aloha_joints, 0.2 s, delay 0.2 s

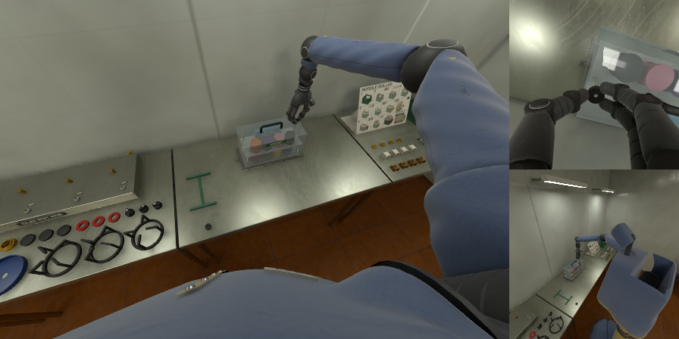R joints 89 28 -103 62 -77 5 7, 963 -282 216, 0 0 -100, -47 88 0, 16, tips 0 -20 176, 15 18 177, -15 19 178. Torso joints 937. Base. Head -2 54. Camera 134 -10 892, 58 -2 -81, -4 -100 0
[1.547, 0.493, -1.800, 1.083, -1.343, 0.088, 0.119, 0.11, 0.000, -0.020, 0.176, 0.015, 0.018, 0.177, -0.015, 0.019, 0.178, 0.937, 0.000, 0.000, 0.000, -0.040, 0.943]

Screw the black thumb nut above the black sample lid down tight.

[1.511, 0.503, -1.704, 1.082, -1.397, 0.023, 0.898, 0.01, 0.000, -0.007, 0.171, 0.015, 0.010, 0.174, -0.015, 0.012, 0.175, 0.930, 0.000, 0.000, 0.000, -0.042, 0.943]
